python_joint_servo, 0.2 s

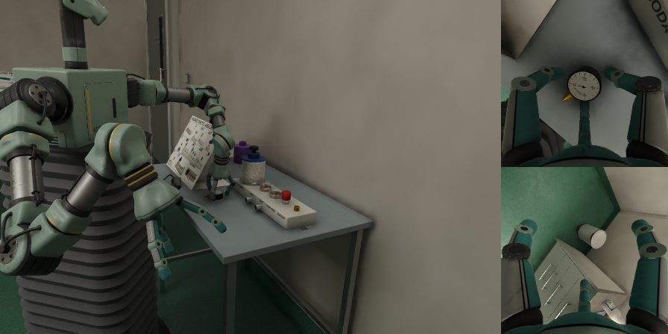R joints 28 34 1 124 102 -152 118, 504 -350 189, 53 0 -85, 70 -56 44, 142, tips 0 -82 147, 71 41 147, -71 41 147. L joints 86 59 -121 116 -132 88 63, 351 366 22, -16 19 -97, 88 48 -5, 67, tips 0 42 146, 36 -21 146, -36 -20 146. Torso joints 405. Base. Camera 740 -914 547, -18 94 -29, 98 21 5
right.servo_j([0.494, 0.595, 0.011, 2.167, 1.772, -2.654, 2.054])
right.gripper.move(0.142)
right.move_thumb(0.000, -0.082, 0.147)
right.move_index(0.071, 0.041, 0.147)
right.move_middle(-0.071, 0.041, 0.147)
left.servo_j([1.494, 1.035, -2.105, 2.018, -2.302, 1.543, 1.103])
left.gripper.move(0.067)
left.move_thumb(0.000, 0.042, 0.146)
left.move_index(0.036, -0.021, 0.146)
left.move_middle(-0.036, -0.020, 0.146)
torso.move(0.405)
base.move(0.000, 0.000, 0.000)

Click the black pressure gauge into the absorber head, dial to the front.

left.servo_j([1.493, 1.034, -2.105, 2.018, -2.303, 1.542, 1.104])
left.gripper.move(0.071)
left.move_index(0.036, -0.022, 0.146)
left.move_middle(-0.040, -0.024, 0.147)
